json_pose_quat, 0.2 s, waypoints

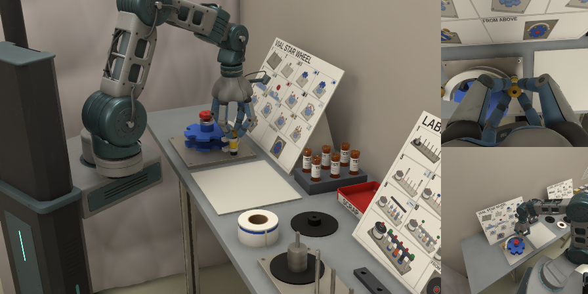R 353 -174 85, 0 0 -100, -97 -23 0, 23, tips 0 -20 158, 21 0 157, 0 22 157, -22 0 156. Base. Camera -757 -1177 687, 66 63 -40, 68 -73 -4
{"arm": {"position": [0.353, -0.174, 0.085], "rotation": [0.001, -0.785, 0.620, 0.000], "gripper": 0.023, "thumb": [0.000, -0.020, 0.158], "index": [0.021, 0.000, 0.157], "middle": [0.000, 0.022, 0.157], "ring": [-0.022, 0.000, 0.156]}, "base": [0.000, 0.000, 0.000]}

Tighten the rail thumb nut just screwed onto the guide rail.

{"arm": {"position": [0.352, -0.174, 0.086], "rotation": [0.000, -0.784, 0.621, 0.000], "gripper": 0.009, "thumb": [0.000, -0.014, 0.155], "index": [0.014, 0.000, 0.154], "middle": [0.000, 0.016, 0.154], "ring": [-0.016, 0.000, 0.154]}, "base": [0.000, 0.000, 0.001]}
